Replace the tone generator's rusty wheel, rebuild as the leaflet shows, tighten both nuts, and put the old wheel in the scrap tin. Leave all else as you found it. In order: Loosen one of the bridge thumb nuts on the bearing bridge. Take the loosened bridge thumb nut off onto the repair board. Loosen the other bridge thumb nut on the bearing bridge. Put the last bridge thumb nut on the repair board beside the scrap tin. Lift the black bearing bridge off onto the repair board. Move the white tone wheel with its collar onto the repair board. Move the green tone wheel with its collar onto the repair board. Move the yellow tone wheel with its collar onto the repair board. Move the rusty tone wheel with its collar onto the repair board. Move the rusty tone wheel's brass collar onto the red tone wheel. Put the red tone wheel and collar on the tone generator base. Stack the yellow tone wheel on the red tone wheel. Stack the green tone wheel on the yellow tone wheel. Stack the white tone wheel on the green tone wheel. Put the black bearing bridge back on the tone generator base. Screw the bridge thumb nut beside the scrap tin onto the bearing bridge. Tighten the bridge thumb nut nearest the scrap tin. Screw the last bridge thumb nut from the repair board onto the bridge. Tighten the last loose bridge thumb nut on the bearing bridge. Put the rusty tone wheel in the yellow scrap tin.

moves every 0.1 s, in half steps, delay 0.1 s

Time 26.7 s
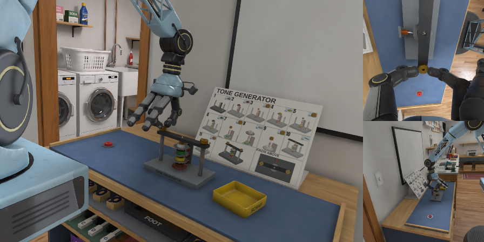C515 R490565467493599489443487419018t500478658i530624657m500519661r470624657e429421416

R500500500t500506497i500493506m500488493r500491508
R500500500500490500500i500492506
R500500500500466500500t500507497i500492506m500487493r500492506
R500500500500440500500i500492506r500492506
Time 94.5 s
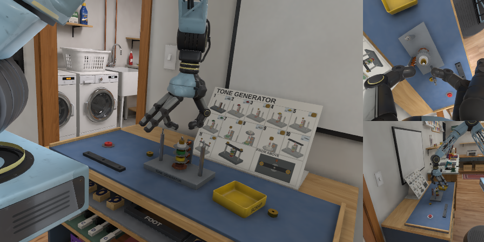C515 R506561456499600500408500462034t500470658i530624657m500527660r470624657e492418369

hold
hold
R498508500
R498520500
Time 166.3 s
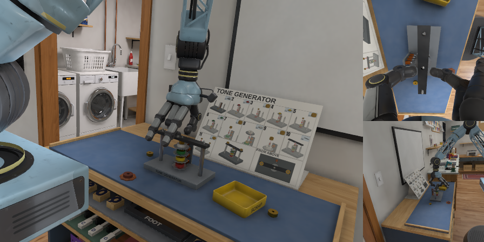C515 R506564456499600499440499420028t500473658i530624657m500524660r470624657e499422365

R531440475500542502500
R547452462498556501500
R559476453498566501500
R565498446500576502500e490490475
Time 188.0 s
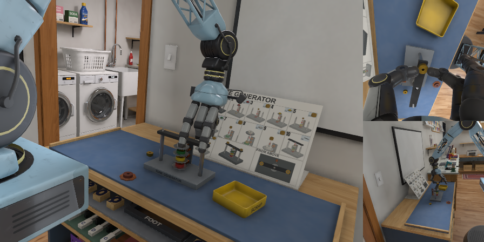C515 R523565445492599490441487420017t500478659i530595676m500518661r470595676e452419410

R500498498500554500500t500505497m500491495e484512521
R500498498500526500500t500501499m500498499
R500498500498508500500t500499500m500501500e488508516
Rt500499500e491504512
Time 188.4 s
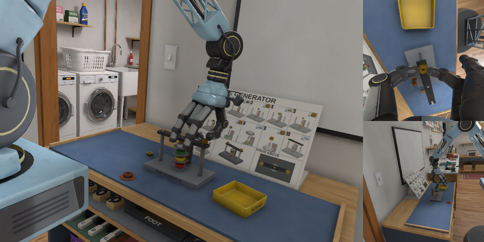C515 R523564445490599492422487438017t500478659i530595676m500519661r470595676e449421413

R498500500500500500500t500498500m500501500
Rt500497500i500509496m500503500r500508496
Rt500495500i500516492m500505499r500516491
Rt500497500i500517491r500517490
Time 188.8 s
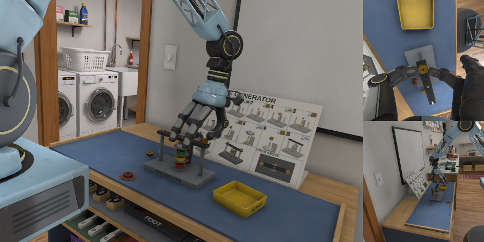C515 R523564445490599492422487438023t500475659i530603672m500521661r470602672e449421413

Rt500498499i500516489r500516490
R500500500500498500500i500514489r500512492
R500500500500478500500i500511492r500510493
R500500500500454500500r500507494
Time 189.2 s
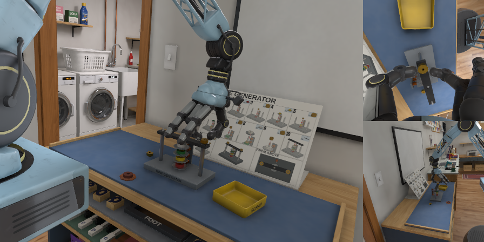C515 R523564445491599491427487433027t500474658i530621659m500524661r470620661e449421413

R500500498500426500500i500503498
R500500500500404500500i500501499
R500500500500396498500
R500500500499394498500
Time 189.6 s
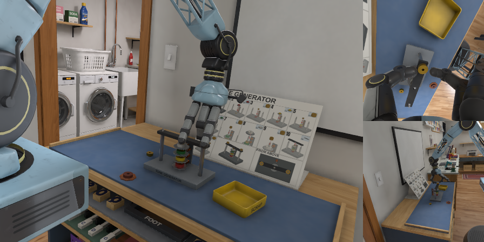C515 R523565444498599488484487402027t500474657i530623659m500524661r470624657e451418409

R500498500498396500500i500503497
R498498500500398500500
R498498500500400500500
R498498500500404500500
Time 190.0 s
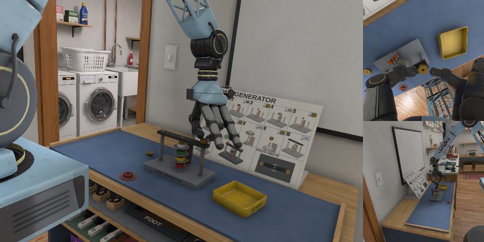C515 R523564444508599490559487420027t500474657i530622660m500524661r470624657e453414401

R500500500500408500500i500504496
R500500498500412500500
R500500500500414500500
R500500500500416500500i500503497
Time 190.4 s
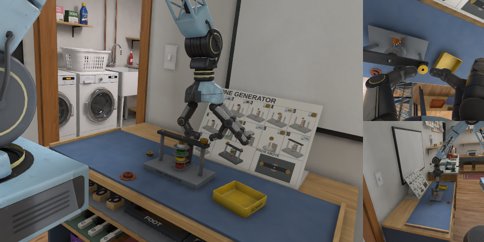C515 R523564445513599497596487477027t500474657i530622659m500524661r470624657e456411393

R500500498500420500500
R500498498502422500500i500503497
R499500498502422500500
R500500500500422500500
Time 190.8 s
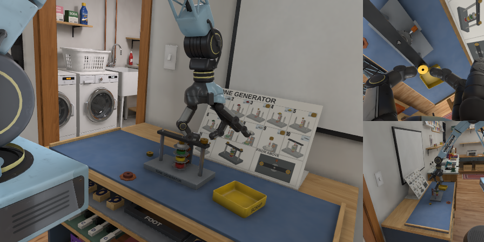C515 R523565445512599505592487537027t500474657i530621660m500524661r470624657e462409385

R502500500500424500500
R500500500500424502500i500503497
R500500498500424502500
R500500498500424500500e543504461
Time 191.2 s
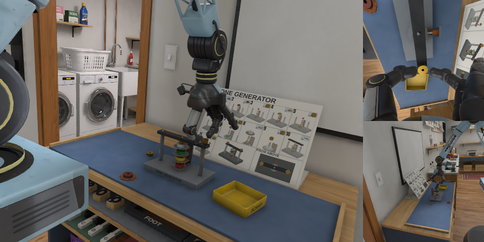C515 R523564445507599511556487582027t500474657i530620661m500524661r470624657e469409378

R500500500500422500500i500503497
R502500500500422502500
R502502500500420502500i500503497
R500502498500418502500i500503497
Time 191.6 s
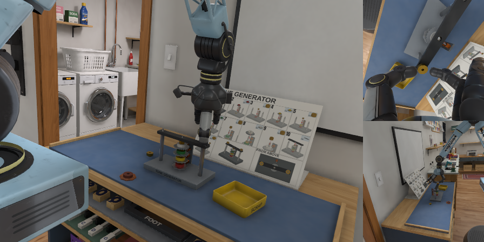C515 R523564445500599513498487599027t500474657i530619662m500524661r470624657e478411371

R500500498500416502500i500503497
R500500500500412500500i500503497
R502500500502410500500
R500502500500408502500
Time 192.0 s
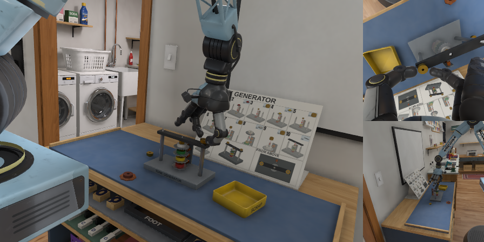C515 R523564445492599510437487576027t500474657i530616664m500524661r470624657e488415365

R500502500500404502500
R500502502498400501500
R500500500498398500500i500506495
R500500502500396500500
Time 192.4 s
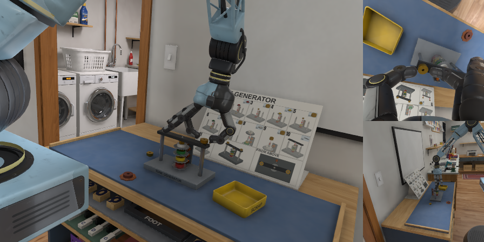C515 R522564445487599501401487511027t500474657i530616664m500524661r470624657e499421362

R500500502500394500500
R500502500498394500500i500505496
R500502500498394500500i500505496
R498500501498394500500i500506495m500499499e535530490
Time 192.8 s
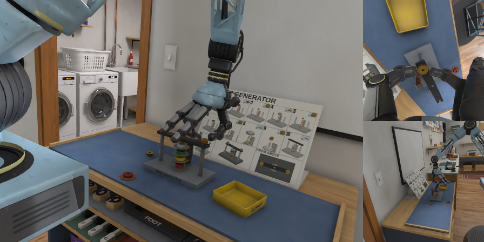C515 R523564445490599492424487436027t500474657i530621660m500524661r470624657e507427360

R498500501500408500500t500504500m500496499
R500500500500430502500t500505501m500495500
R500500500498458500500m500495500e526522488
Rt500504500m500495500e524520487
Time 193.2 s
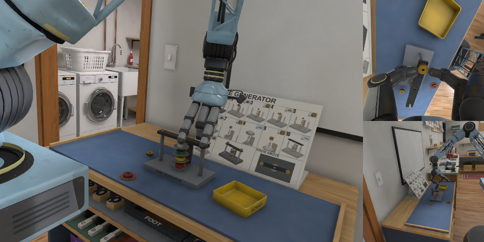C515 R523564445496599488470487406019t500477658i530623658m500520660r470624657e514432357

Rt500499500m500495500
Rt500501499i500500499m500496498r500498501
Rt500504497i500496503m500492495r500494505
Rt500507496i500493506m500489493r500492506
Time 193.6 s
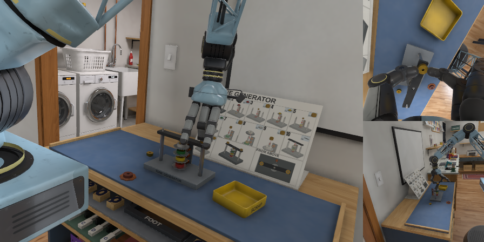C515 R523564445497599488470487406018t500477658i530619662m500519660r470622659e515433356

R500500502500502500500i500493505r500492506
R500500500500516500500t500508497i500494504m500488494r500492506
R500500500500540500500i500495503m500487494r500492505
R500500500500566500500i500492505r500492505
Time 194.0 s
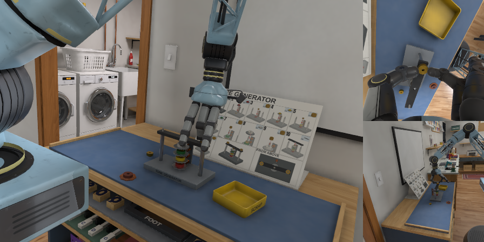C515 R523564445495599488456487411018t500477658i530611668m500519660r470612666e514432357

R498500500502590500500i500492505r500492505
R498500500502604500500i500492505m500487493r500493504
R498500500500606500500i500494503r500493504e470474503
R498500500500606500500t500507496r500494504
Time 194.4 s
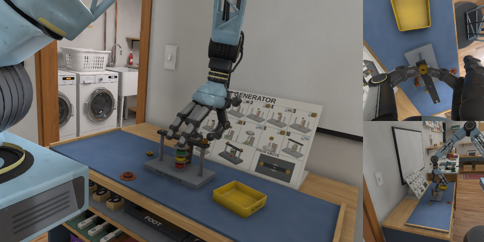C515 R523564445488599495408487464018t500477658i530601674m500519661r470603672e508427358

R498500500500606500500
R498500500500606500500i500497501r500494503
R500500500500604500500i500496502
R500500500500602500500
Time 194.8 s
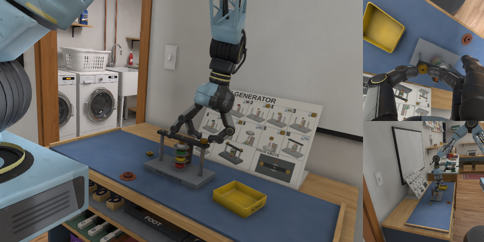C515 R523564445488599506411487543018t500477658i530597675m500518660r470596675e498420360

R500500500500598500500
R500500500500594500500
R498500500500590498500
R500498500500588498500
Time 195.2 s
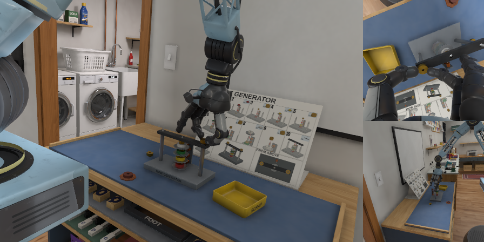C515 R523565445495599512462487592018t500477658i530596676m500518660r470595676e486414365

R500498500500586500500
R500498500500582500500
R500498500500580500500
R500498502500580500500
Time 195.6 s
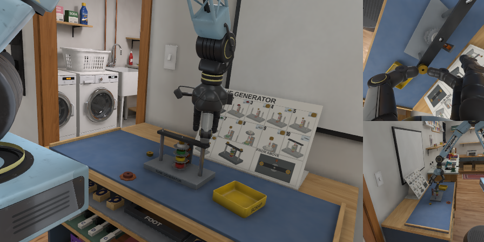C515 R523565445503599513525487596018t500477658i530596676m500518661r470595676e476410372

R500498502500578498500
R500498502500576498500
R500498502500576500500
R500498502500578500500
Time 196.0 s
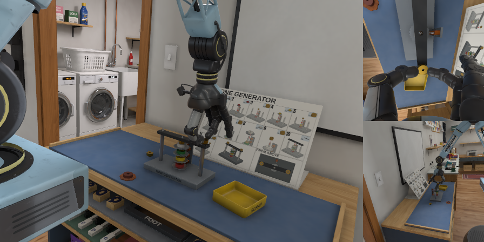C515 R523565445509599509575487565018t500477658i530596676m500518661r470595676e468409379

R500498502500578498500
R500498502500576498500
R500498502500578500500
R500498502500580500500
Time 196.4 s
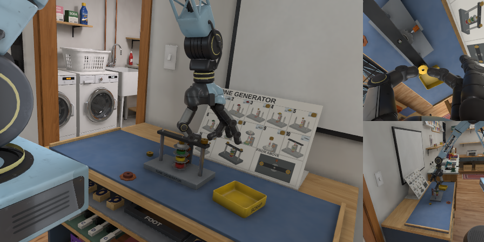C515 R523565445513599502599487512018t500477658i530596676m500518661r470595676e461410387

R500498502500582500500
R500498502500584500500
R500498502500586498500e484510533
R500498502500588498500
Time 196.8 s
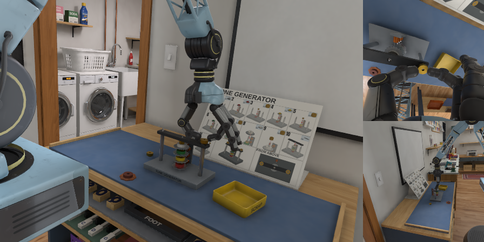C515 R523565445511599494585487450018t500477658i530596676m500518661r470595676e457412394

R500498502500592500500
R500498500500596500500
R500498500500598500500
R500498500500602500500
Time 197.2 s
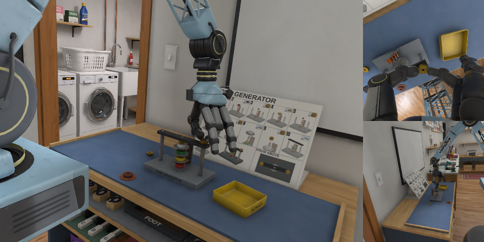C515 R523565445505599488530487405018t500477658i530596676m500519661r470595676e454415402

R500498500500606502500
R500498500500606502500
R500498500500606500500
R500498500500598500500
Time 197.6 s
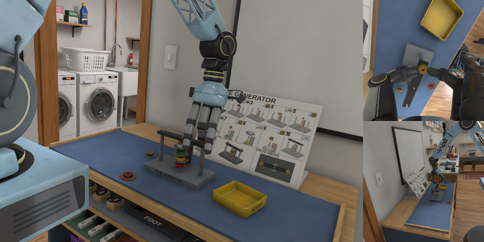C515 R523565445494599489452487413018t500477658i530596676m500519661r470595676e452419409

R500498500500578500500t500507497i500499500m500486491
R500498500500552500500t500504498m500492495e479514526
R500498500498526500500t500501500i500501500m500498499
R500498502498508500500t500499500i500501500m500501500e484510517
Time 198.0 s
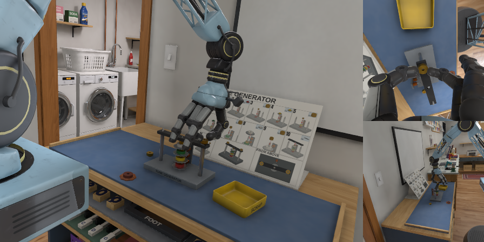C515 R523565445490599492420487442018t500477658i530595676m500519661r470595676e449422414

Re489506510
R500500500500500500500t500498500m500501500
R500500498t500497500i500508496m500504500r500508496
Rt500496500i500516491m500505499r500519490
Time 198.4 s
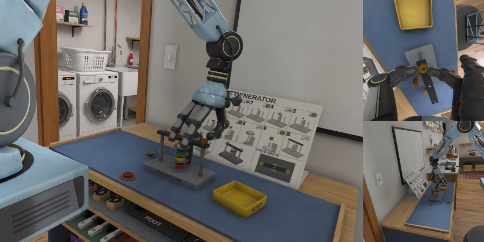C515 R523565445490599492419487443021t500476658i530598676m500520661r470597675e447423415

Rt500498500i500517490r500520488
R500500500500498500500i500514490r500517488
R500500500500480500500i500511491r500512491
R500500500500456500500i500510492r500508494
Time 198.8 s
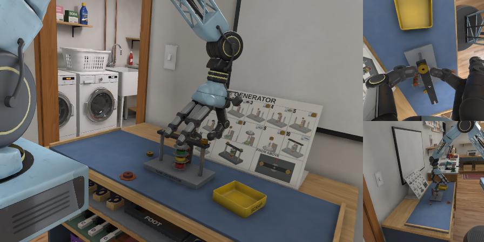C515 R523565445490599492423487438027t500474658i530616664m500524660r470620661e448422415

R500500500500428500500i500508494r500504497
R500500500500406500500r500501499
R498500500498394500500i500501499
R500498500499392498500r500501499
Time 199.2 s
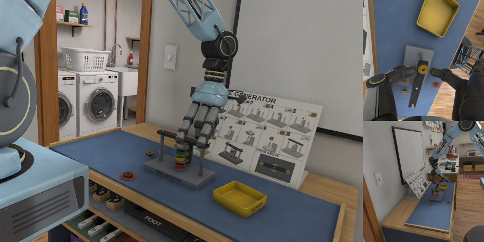C515 R523565445497599487478487403027t500474658i530624658m500524660r470623659e449420411

R500498500500394498500
R500500500500398500500i500502498
R498500500500400500500i500503497
R500500502500402500500
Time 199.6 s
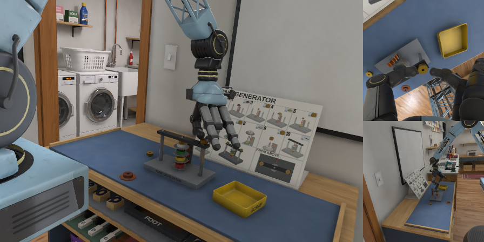C515 R523565445507599489554487417027t500474658i530622659m500524660r470623659e451415403

R499500498500406500500
R500498498500410500500
R500498500500414500500
R500498500500416500500
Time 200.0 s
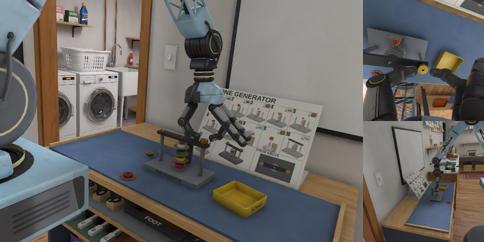C515 R523565445513599496595487472027t500474658i530622659m500524660r470623659e455412394

R500502498500418500500
R500500498500420500500
R498500500500422500500
R500500500500422500500
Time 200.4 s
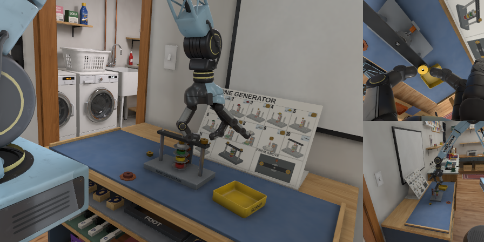C515 R523565445513599504593487533027t500474658i530622659m500524660r470623659e461410387

R502500499500422502500
R500500498501424502500
R500500500501426502500e541500459
R500498500500426500500
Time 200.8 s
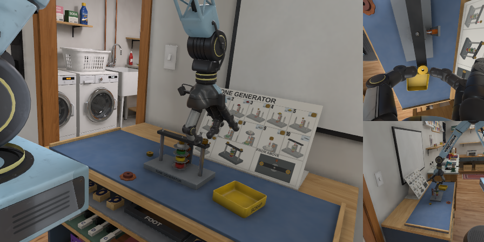C515 R523565445508599510559487580027t500474658i530622659m500524660r470623659e468409379

R500500498500424500500
R500500498500422502500
R502500499500420502500
R502502500500418502500
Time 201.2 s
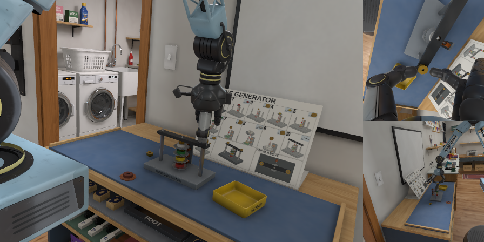C515 R523565445501599513503487599027t500474658i530622659m500524660r470623659e477411372

R500502500500416500500
R500502500500412500500
R500500500500410502500
R502500500500408502500
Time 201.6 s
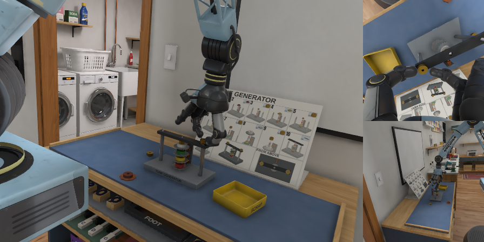C515 R522565445493599510441487579027t500474658i530622659m500524660r470623659e487414367

R500502500500404502500e555526477
R500502500500402502500
R502500500500400500500
R500500502500398500500
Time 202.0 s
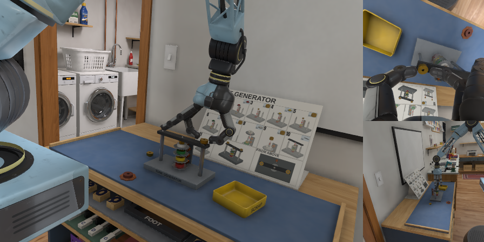C515 R523565445487599503402487517027t500474658i530622659m500524660r470623659e498420362

R498502501498396500500
R500502500498394500500
R500500502500392500500
R500500500500392500500
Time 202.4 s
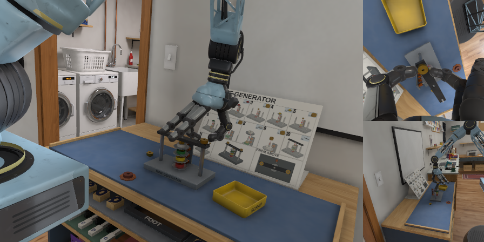C515 R522565445490599493421487440027t500474658i530622659m500524660r470623659e506426361

R500502500498402500500t500503500i500502498m500497500
R498500501498422500500t500505500m500495500e524520494
R498500501498448500500m500495500e529524484
Rt500504500i500503497m500495500e527522484
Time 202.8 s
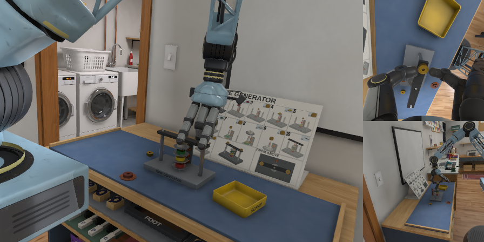C515 R523565445496599488469487406020t500477658i530621660m500520660r470623659e512431358

Rt500498500m500495500
Rt500500499m500497498
Rt500508495i500501499m500484491r500499501
Rt500517490i500498502m500473482r500495504
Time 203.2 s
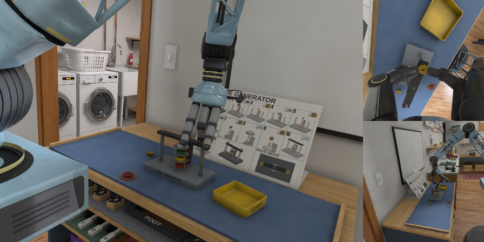C515 R523565445496599487471487405018t500477657i530620661m500519660r470623659e514433357

R500500500t500520488i500494505m500468477r500492507
R500500500500510500500t500520488i500493506r500492506
R500500500500530500500t500522488i500492506m500466476r500492506
R500500500500556500500i500494504r500492505
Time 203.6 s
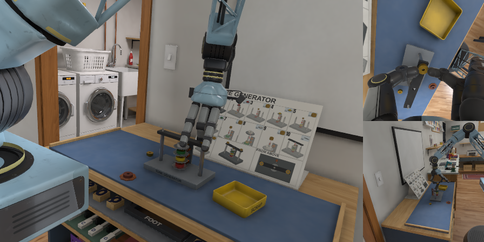C515 R523565445495599488461487409018t500478658i530613667m500519661r470613666e513432358

R500500498500584500500i500495503r500492505e483484504
R500502498500602500500t500521487i500496503m500465475r500493505
R500502498500606500500i500495503r500492504
R499502498500606500500r500496502
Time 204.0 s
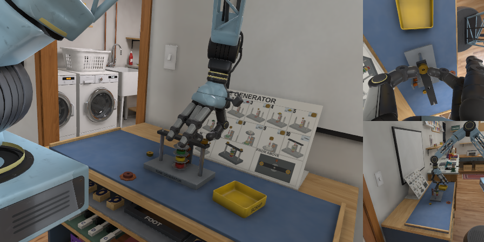C515 R523565445488599494411487457018t500478658i530607671m500519661r470604673e508427359

R499502498500608500500i500499500r500499500
R499502498500608500500i500498501r500497501
R499502498500604500500i500497502r500496502
R498500500500602500500
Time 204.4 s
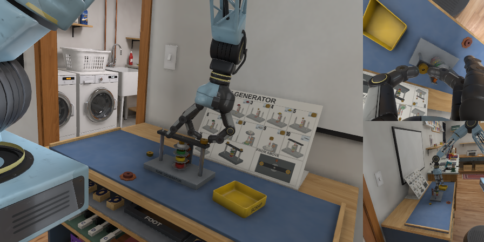C515 R523565445488599505408487536018t500478658i530603673m500519661r470599674e498420361

R498500500500600500500r500496502
R498500500500596500500
R498500500500592500500i500501499
R498500500500588500500
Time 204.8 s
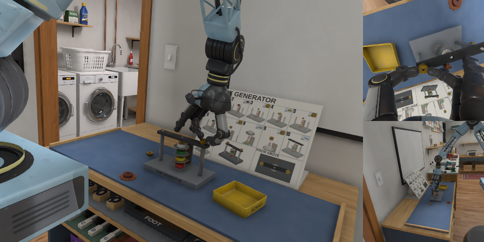C515 R523565445494599512457487589017t500478658i530601674m500519661r470596676e487414365

R498500500500586500500
R498500500500584500500i500498501m500465474r500499500
R500500502500580498500
R500500502500578498500
